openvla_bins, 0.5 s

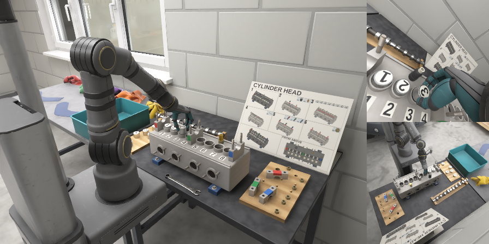R -3 21 1060, 5 90 44, 88 -25 41, 25, tips 13 19 105, 20 57 105, 6 56 105. Base. Camera 1433, -5 -90 -44

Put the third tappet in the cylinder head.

128 136 132 128 128 128 31 128 128 128 128 128 128 128 128 128 128 128 128
